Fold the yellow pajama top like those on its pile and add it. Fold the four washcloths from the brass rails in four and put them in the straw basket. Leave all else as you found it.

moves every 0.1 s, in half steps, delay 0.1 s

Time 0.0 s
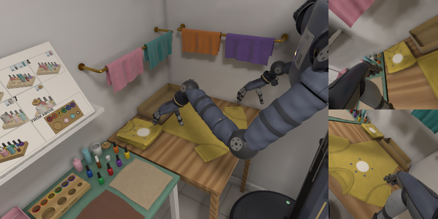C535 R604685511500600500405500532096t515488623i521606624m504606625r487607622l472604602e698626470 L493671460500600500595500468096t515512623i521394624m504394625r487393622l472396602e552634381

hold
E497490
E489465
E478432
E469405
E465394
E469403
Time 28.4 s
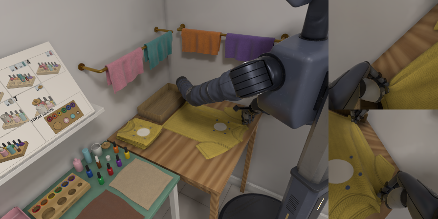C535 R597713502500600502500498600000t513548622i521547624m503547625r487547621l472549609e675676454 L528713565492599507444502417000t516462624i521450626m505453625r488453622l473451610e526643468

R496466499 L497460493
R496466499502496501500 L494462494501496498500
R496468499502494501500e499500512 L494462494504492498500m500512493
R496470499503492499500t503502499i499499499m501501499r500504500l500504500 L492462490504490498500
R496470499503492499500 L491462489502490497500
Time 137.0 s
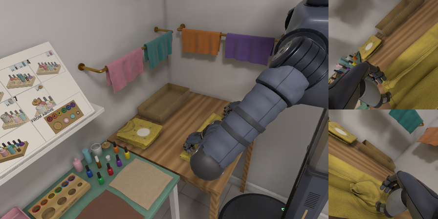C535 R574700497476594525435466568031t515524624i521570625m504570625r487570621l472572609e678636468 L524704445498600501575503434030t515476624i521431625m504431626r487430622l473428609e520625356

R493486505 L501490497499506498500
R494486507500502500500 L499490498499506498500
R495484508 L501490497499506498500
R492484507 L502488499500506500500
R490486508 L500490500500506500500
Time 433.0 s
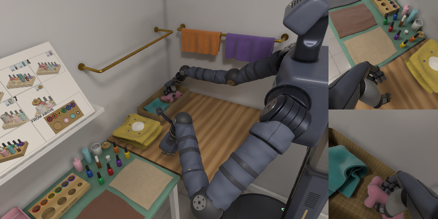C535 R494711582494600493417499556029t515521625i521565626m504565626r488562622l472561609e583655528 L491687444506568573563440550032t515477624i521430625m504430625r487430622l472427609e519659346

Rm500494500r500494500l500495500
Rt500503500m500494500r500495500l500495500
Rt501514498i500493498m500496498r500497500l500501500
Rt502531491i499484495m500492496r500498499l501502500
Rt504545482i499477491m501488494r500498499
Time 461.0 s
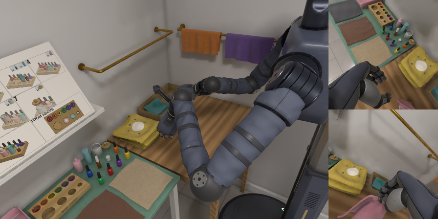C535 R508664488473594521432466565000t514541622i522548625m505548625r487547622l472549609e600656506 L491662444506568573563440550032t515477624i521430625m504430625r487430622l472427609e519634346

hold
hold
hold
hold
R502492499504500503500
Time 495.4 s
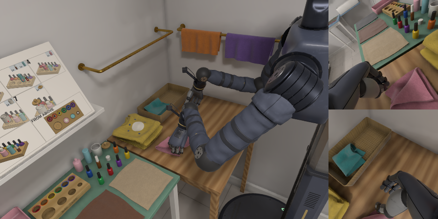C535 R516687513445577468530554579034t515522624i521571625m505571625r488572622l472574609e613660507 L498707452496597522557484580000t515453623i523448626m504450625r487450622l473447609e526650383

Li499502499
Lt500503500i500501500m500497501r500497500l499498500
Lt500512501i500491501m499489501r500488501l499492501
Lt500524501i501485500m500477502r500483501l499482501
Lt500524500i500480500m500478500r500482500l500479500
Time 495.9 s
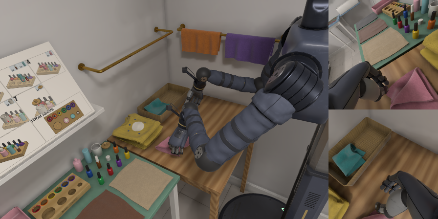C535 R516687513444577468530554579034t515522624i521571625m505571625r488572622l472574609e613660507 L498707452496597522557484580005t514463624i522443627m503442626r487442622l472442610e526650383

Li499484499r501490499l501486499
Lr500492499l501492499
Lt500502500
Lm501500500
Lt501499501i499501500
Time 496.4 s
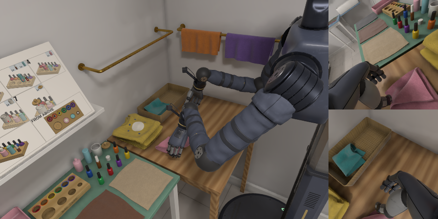C535 R516687513444577468530554579034t515522624i521571625m505571625r488572622l472574609e613660507 L498707452496597522557484580044t514483624i522424626m503424626r487425622l473422609e526650383

hold
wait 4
R498500496499496498500t500502500i500499500r500498500l501498500 L499496494502500499500t500499500i500501500m500502500l500501500
R495500494501490497500t500509498i500495499m500498499 L497490490504500500500
R492500488502484495500t500503500i500498500m500499500l500498500 L496486482508502498500
R488500484504480494500t500509498i500495499m500497500 L496482478510502497500
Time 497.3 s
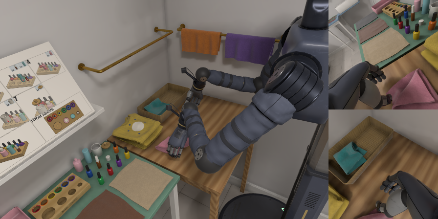C535 R516687512447578466526553581027t515528623i521568625m505570624r488570622l473572609e612659508 L497705451496597524558482580040t515481624i521426626m504426626r487425622l473423609e526650381

R484502481505476493500t500499500i500500501m500501500 L493480472512502497500
R485504478505474491500t500496501i500502500m499500500 L493480472512502497500
R483502477505472491500 L492482470512502497500e491488449
R481502474505472491500t500496501i500501500m500500501 L492484470512502497500
R479502475505472493500 L493486468512502497500
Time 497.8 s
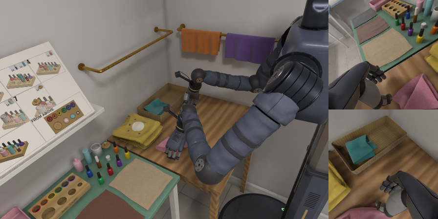C535 R512688506462583459511548587029t515525624i521569625m504569625r488570622l472572609e607657510 L496700444500594534558472576040t515481624i521426626m504426626r487425622l473423609e525648369

R478504473506472495500 L494488465512502497500
R476504469506472495500e471484509 L491488462510502497500
R474502468506474495500e466476516 L492490460509504496500
R472504469509474496500e465478510 L490490460510504497500
R471504467509472496500e466484498 L492492460508502498500
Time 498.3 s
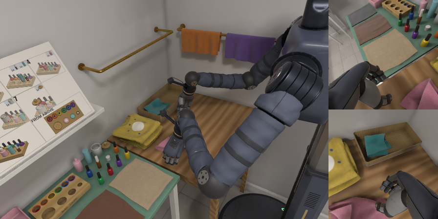C535 R506689498478587457491542590030t515524624i521569625m504570626r488570622l472572609e599653511 L494697434504590543559463572040t515481624i521426626m504426626r487425622l473423609e525645355

R471504463506472495500e464486490 L492492460508502498500
R471506463506472495500 L493492461509502496500
R469508464506472495500 L493494466509502496500
R469508464507472497500 L492496470510502497500
R469508464507474497500 L494496478510502497500
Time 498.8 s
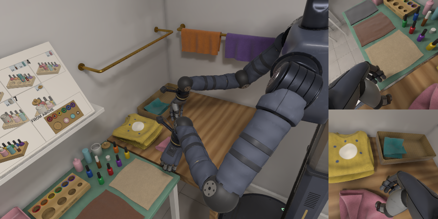C535 R499691488493591459469537587030t515524624i521569625m504570626r488570622l472572609e589649509 L492695425507586550560456567040t515481625i521426626m504426626r487425622l473423609e526639342

R469512464509474496500 L497498484508502498500
R470518465506472495500 L497498490506502499500
R472526465505472496500 L498500496
R474534468503476496500 L499500498
R475536472503478496500e469480482
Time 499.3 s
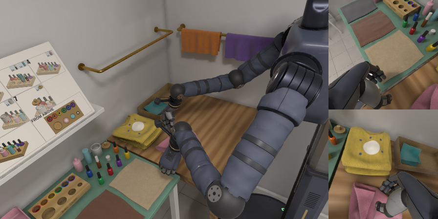C535 R492696479507593464449534579030t515524624i521569625m504570626r488570622l472572609e579645503 L491694422508583555560452564040t515481625i521426626m504426626r487425622l473423609e528636336

R483532477503482496500e472478489
R486522485502488499500e479484492
R494510492500494500500 L500500500
R499502498
hold
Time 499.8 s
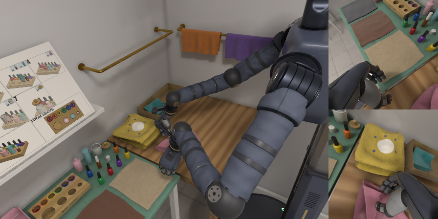C535 R488702474513593467441534573030t515524624i521569625m504570626r488570622l472572609e573640499 L491694422508583555560452564040t515481624i521426626m504426626r487425622l473423609e528636335

hold
R500506500
R500514500e496494502
R500518500e495492503
R500520500e495494503
R499522498e493496499
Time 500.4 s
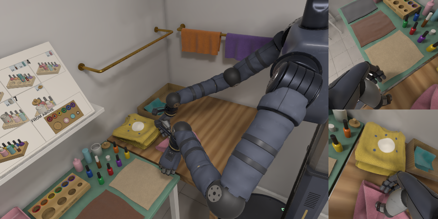C535 R488704475513593467441534573030t515524624i521569625m504570626r488570622l472572609e573639499 L491694422508583555560452564040t515481624i521426626m504426626r487425622l473423609e528636335

R500520500e494494501
R499514498e495494498
R499510498e495494498
R502504495e496496502
R505502493e498496505
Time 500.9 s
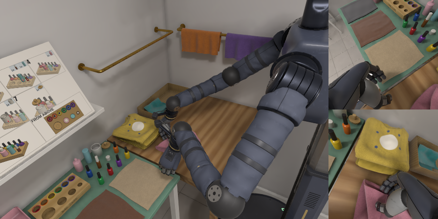C535 R488709474513593467441534573030t515524624i521569625m504570626r488570622l472572609e571638499 L491694422508583555560452564040t515481625i521426626m504426626r487425622l473423609e528636335

R506500490e499496507
R508500489e500496509
R509500491e500496509
R507500492e499496507
hold
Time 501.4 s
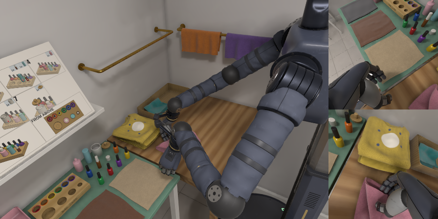C535 R489709472513593467441534573030t515524624i521569625m504570626r488570622l472572609e571637501 L491694422508583555560452564040t515481624i521426626m504426626r487425622l473423609e528636335

hold
hold
hold
R502500499503500501500
R502500499506500504500
R502502499508500507500
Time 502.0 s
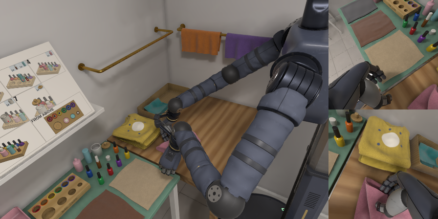C535 R490709471513594467441534573030t515524624i521569625m504570626r488570622l472572609e571637501 L491694422508583555560452564040t515481624i521426626m504426626r487425622l473423609e528636335

R502502499511500508500
R502502499514500511500
R503502496515500513500
R503504496514500511500
R502504499514500511500
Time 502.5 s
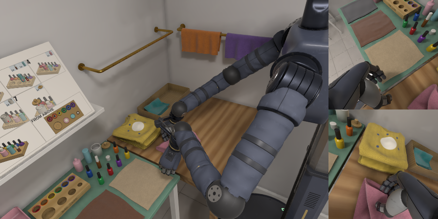C535 R490710471504597478438520576030t515524624i521569625m504570626r488570622l472572609e572638502 L491694422508583555560452564040t515481624i521426626m504426626r487425622l473423609e528636335

R501504497515500513500
R504504498515500513500
R504504498514500511500
R502504499513500509500
R501504497510500506500
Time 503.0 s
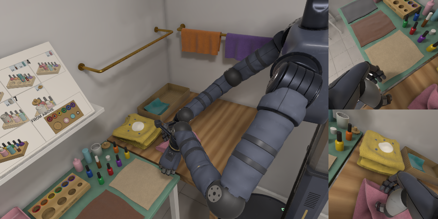C535 R490711471494599491437503578030t515524624i521569625m504570626r488570622l472572609e574640500 L491694422508583555560452564040t515481624i521426626m504426626r487425622l473423609e528636335

R501502497507500505500
hold
R500500500t499500500
hold
hold
Rt500505500i500495500m500494500r500495500l500495500
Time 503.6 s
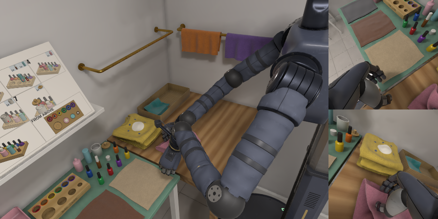C535 R490711471490599496437497578030t515524624i521569625m504570626r488570622l472572609e574641499 L491694422508583555560452564040t515481624i521426626m504426626r487425622l473423609e528636335

hold
Ri500495500m500494500r500495500l500495500
Rt500504500i500495500m500494500r500495500l500495500
Rt500504500i500495500m500494500r500495500l500495500
Rt500504500i500495500m500494499r500495500l500495500
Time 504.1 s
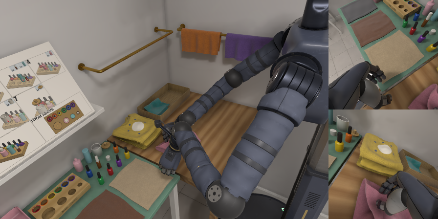C535 R490711471490599496437497578016t515530624i521562625m504561626r488562622l472564609e574641499 L491694422508583555560452564040t515481624i521426626m504426626r487425622l473423609e528636335

Rt500505500i500495500m500494499r500495500l501495500
Rt499505500i500495500m500494500r500495500l501495500
Rt499505500i500494500m500495500r500495500l500495500
Rt500505500i500494500m500495500r500495500l500495500
Rt500505500i500494500m500494500r500495500l500495500
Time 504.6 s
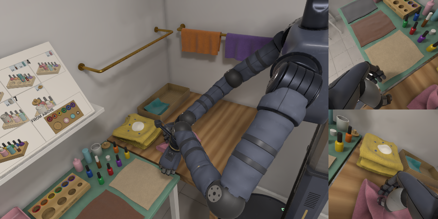C535 R490711471490599496437497578002t515537625i521554626m504553626r488554622l472556609e574641499 L491694422508583555560452564040t515481624i521426626m504426626r487425622l473423609e528636335

Rt500506499i500493498m500494499r500494500l500495500
Rt500508499m500495499r500495500l500495500
Rt501512496i499494498m500496497
Rt503528488i498489495m501491495
Rt506541477i497482490m502486492
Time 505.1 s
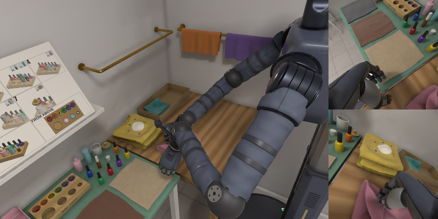C535 R490711471490599496437497578000t514539625i521546624m504551626r488548622l472549609e574641499 L491694422508583555560452564040t515481624i521426626m504426626r487425622l473423609e528636335

R500502500t507544474i497479488m502485492
hold
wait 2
R501502502
hold
hold
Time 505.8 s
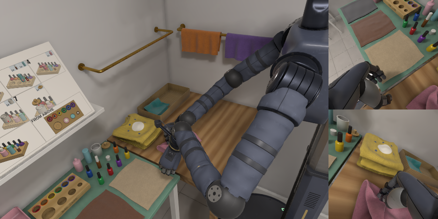C535 R490712471490599496437497578000t512544624i521545624m502551627r488547622l472549609e574641499 L491694422508583555560452564040t515481624i521426626m504426626r487425622l473423609e528636335

hold
R500502500
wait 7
R501498502
R501492502497502499500
R501486502
R501482502495502498500
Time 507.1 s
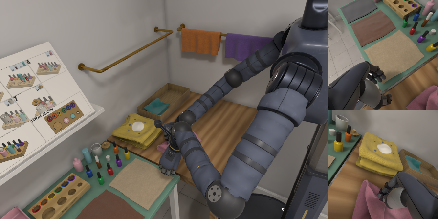C535 R490711471490599496438497578000t512544624i521545624m502551627r488547622l472549609e574641499 L491694422508583555560452564040t515481624i521426626m504426626r487425622l473423609e528636335

R501480502495502498500e496490515
R501476502494502496500
R502476504494504496500
R501476502494504496500
R501478502496502497500
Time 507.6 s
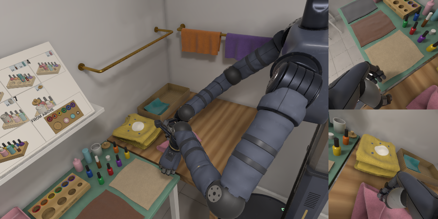C535 R490705472492599490440503580000t512544624i521545624m502551627r488547622l472549609e574639503 L491694422508583555560452564040t515481624i521426626m504426626r487425622l473423609e528636335

R501480502496502497500
R500484504496502497500m504484492
R501488502496502497500
hold
Rm503484491
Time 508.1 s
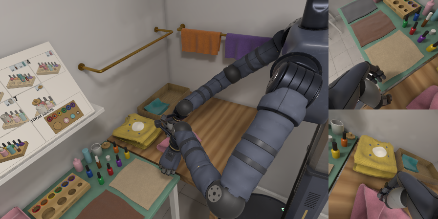C535 R491701472495599487442507581000t512544624i521545624m502551627r488547622l472549609e573638505 L491694422508583555560452564040t515481624i521426626m504426626r487425622l473423609e528636335

hold
hold
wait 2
R503498496496504502500
R508496489492508502500
R515492484489514501500e517522490
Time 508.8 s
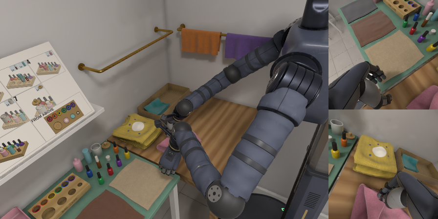C535 R491701472495599487442507581000t513544624i521546624m504551627r488547622l472549609e573638505 L491694422508583555560452564040t515481624i521426626m504426626r487425622l473423609e528636335

R520486486485522501500e528534484
R523480493479530501500e535538485
R525476510476536505500e543540493
R528474531475542508500e553542495
R533474551473546508500t508538476e563544497
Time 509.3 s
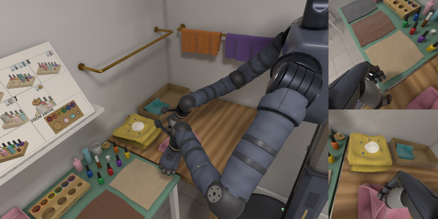C535 R496696469488595472461521590000t513546623i521545624m504552627r488547622l472549609e581646502 L491694422508583555560452564040t515481624i521426626m504426626r487425622l473423609e528636335

R539476572474550510500e571544499
R546480587476552514500e579542502
R553482597478552515500e585538502
R559484600481548516500e583534498
R559488596485544516500e580528495
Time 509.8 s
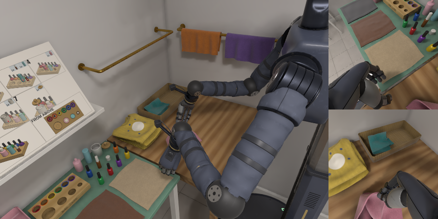C535 R506690489462585462500541591000t512547623i521545624m504553628r488547622l472549609e600658502 L491694422508583555560452564040t515481624i521426626m504426626r487425622l473423609e528636335

R558492585489538514500e571522495
R552492572492532511500e559514494
R542494555495524509500e546510494
R529496537498516505500
R515500517499510503500
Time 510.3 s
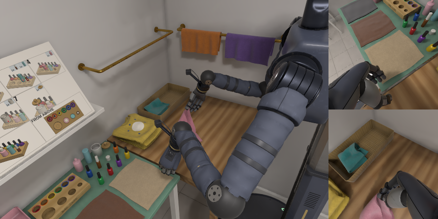C535 R519687510441575470523551583000t512547623i521545624m504553628r488547622l472549609e618663501 L491694422508583555560452564040t515481624i521426626m504426626r487425622l473423609e528636335

R504500505
R500500500
hold
hold
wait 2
L502502513496500502500t500501500i500499500m500499500l500499500
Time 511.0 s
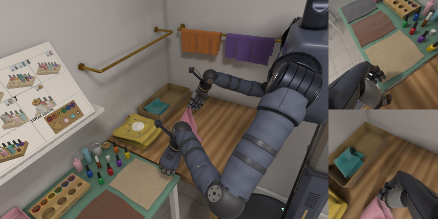C535 R521687513439574472526552582000t512547623i521545624m504553628r488547622l472549609e620663501 L491694422508583555560452564040t515481624i521426626m504426626r487425622l473423609e528636335

L501504526492500502500
L502508541488500503500
L503510552485500505500
L505512557481500507500e482528582
L506512559477500509500
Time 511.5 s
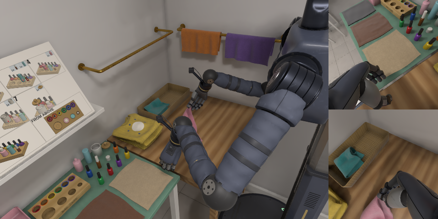C535 R521687513439574472526552582000t512547623i521545624m504553628r488547622l472549609e620663501 L491696429506587548561458567042t515482625i521425626m504425626r487425622l472422609e526641346

L507514556477500509500
L511516555479500508500
L513516547477502509500
L518516542477502509500
L520518537477502509500
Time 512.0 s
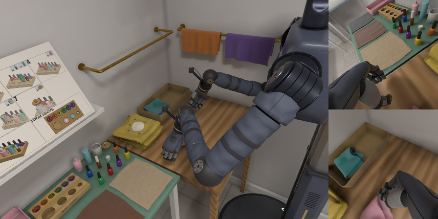C535 R521687513439574472526552582000t512547623i521545624m504553628r488547622l472549609e620663501 L493700442500595532564475573042t515482625i521425626m504425626r487425622l472422609e523647368

L522518532477502509500
L520516528478502510500
L516516524480502509500e504500556
L510514517484502508500
L506510513489500505500
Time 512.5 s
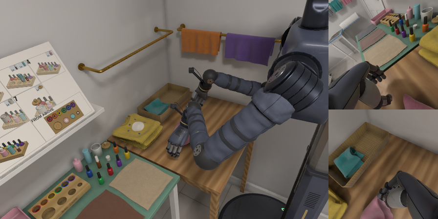C535 R521687513439574472526552582000t512547623i521545624m504553628r488547622l472549609e620663501 L498705451492599510566498575042t515482625i521425626m504425626r487425622l472422609e525649386

hold
hold
hold
hold
L502500499
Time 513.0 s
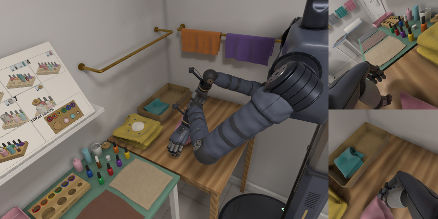C535 R521687513439574472526552582000t512547623i521545624m504553628r488547622l472549609e620663501 L499706452490599505566503575042t515482625i521425626m504425626r487425622l472422609e526649390

hold
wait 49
R499492498501500502500 L500498496499504503500t500499500i500501500m500501500l500501500
R500484496503500505500 L499496489500508504500
R499476494504500509500 L500492482501512506500
R499470494505498511500 L500490478500516509500
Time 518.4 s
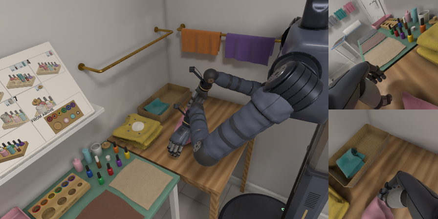C535 R521684512437573473525551582000t512547623i521545624m504553628r488547622l472549609e621663501 L499706451488599505569505572040t515481625i521426626m504426626r487425622l472423609e525649388

R499462494506498513500 L500488476501518511500
R500460491507500514500 L500486476502520513500
R500460491509500514500 L501486475502522513500
R497460490509498514500 L501486475500520513500
R498460492508498516500 L503486479500520513500
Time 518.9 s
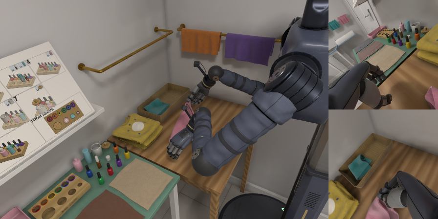C535 R520674511429567477518548586000t512547623i521545624m504553628r488547622l472549609e623664500 L498702444479597509580512559040t515481625i521426626m504426626r487425622l472423609e523647377

R498462492508500516500e511500504 L504486480502520513500
R498462492507500514500 L505488482502520513500e487484464
R497462490509498514500 L507488486502522513500
R497462490509498514500 L508488489502522513500
R500464491507500514500 L510488489502522514500
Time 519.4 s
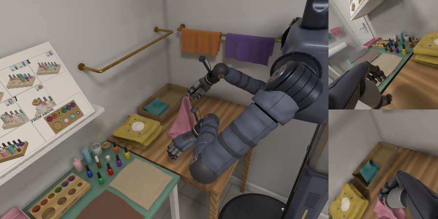C535 R519664508421559481511544589000t512547623i521545624m504553628r488547622l472549609e625664500 L499698440469594515588522542040t515481625i521426626m504426626r487425622l472423609e520644367

R499464489506500513500 L511488490505522515500
R499464489505498511500 L511488490506522517500
R497464490505498511500 L512488492506524517500
R497466490506498513500e498498505 L512490492508524516500
R497466490506498513500 L512490492507522514500e493482472
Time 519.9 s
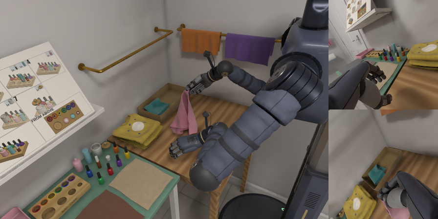C535 R519655506416552483506540591000t512547623i521545624m504553628r488547622l472549609e625664499 L502695438461588525591533526040t515481625i521426626m504426626r487425622l472423609e519641359

R497466490505498511500 L512490492507522514500e492482475
R497466490505498511500 L511488495508524516500
R497466488507498510500 L511490495506524517500
R497466488507498510500 L511490495506524517500
R498468487505498511500 L512490497508524516500
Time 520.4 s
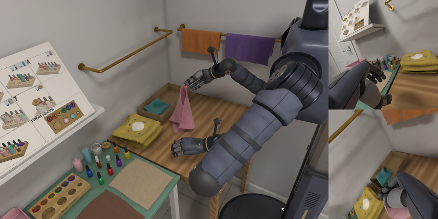C535 R518644503411543484500534594000t512547623i521545624m504553628r488547622l472549609e624664499 L505692437455579541588546507040t515481625i521426626m504426626r487425622l472423609e518637351

R499470489505498511500 L512490497507522514500
R499474489504498509500 L511492499506518513500
R499480494503498507500 L509494500505514511500
R497486495503500505500 L506496499503510507500
R499492498502500504500 L502498499502506504500
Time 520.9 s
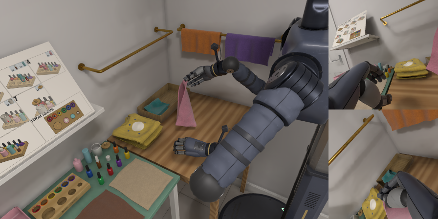C535 R517637500408537484496531595000t512547623i521545624m504553628r488547622l472549609e622664498 L507689437454571553582556496040t515481625i521426626m504426626r487425622l472423609e519634346

hold
hold
hold
hold
hold
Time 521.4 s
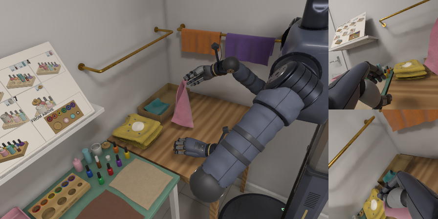C535 R517637500408536485496530595000t512547623i521545624m504553628r488547622l472549609e622664498 L507689437454571554582557494040t515481625i521426626m504426626r487425622l472423609e519634346

hold
hold
R500500500
hold
hold
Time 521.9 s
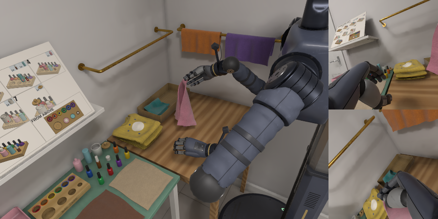C535 R517637500408536485496530595000t512547623i521545624m504553628r488547622l472549609e622664498 L507689437454571554582557495040t515481625i521426626m504426626r487425622l472423609e519634346

hold
hold
hold
hold
hold
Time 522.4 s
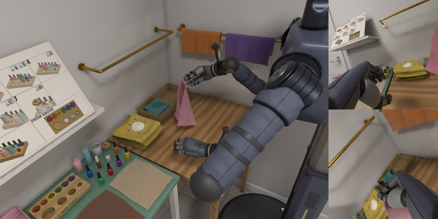C535 R517637500408536485496530595000t512547623i521545624m504553628r488547622l472549609e622664498 L507689437454571554582557495040t515481625i521426626m504426626r487425622l472423609e519634346

hold
hold
hold
hold
hold
